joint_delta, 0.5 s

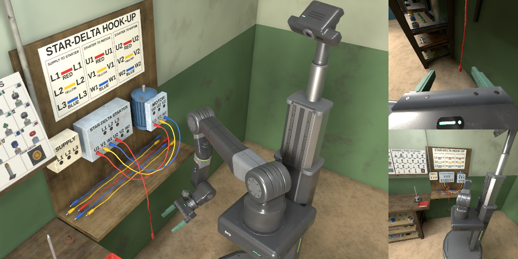R joints 107 96 73 86 63 8, 132 -434 543, 84 -28 -46, -28 -96 6, 90. Torso joints 437. Base. Camera 939 465 1903, -60 -56 -57, -68 73 0

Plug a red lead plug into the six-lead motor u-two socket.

R462602365550512576500 B500500500
